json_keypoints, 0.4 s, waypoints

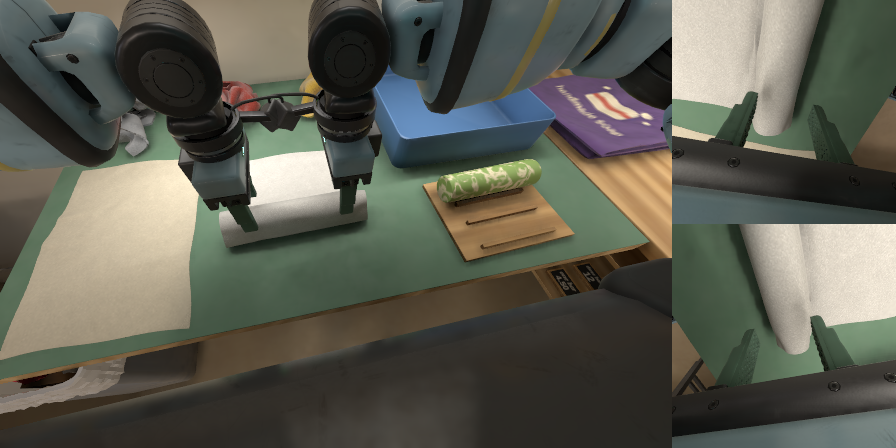R 463 -78 78, 0 0 -100, 100 -1 0, 55. L 461 69 78, 0 0 -100, -100 1 0, 54. Base. Head -12 58. Camera 213 -14 389, 52 -11 -85, -21 -98 0
{"right": {"points": [462.7, -77.4, 197.7, 425.7, -77.0, 77.5, 500.6, -78.0, 77.8]}, "left": {"points": [461.2, 69.1, 198.0, 423.9, 69.0, 78.0, 498.3, 68.4, 78.0]}, "base": [0.0, 0.0, 0.000], "head": [-0.210, 1.011]}

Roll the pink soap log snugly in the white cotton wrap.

{"right": {"points": [454.8, -77.7, 187.7, 420.5, -77.4, 67.6, 489.4, -78.2, 67.7]}, "left": {"points": [453.5, 68.8, 188.0, 418.7, 68.7, 68.2, 487.1, 68.1, 67.8]}, "base": [-0.1, -0.3, 0.000], "head": [-0.209, 1.010]}
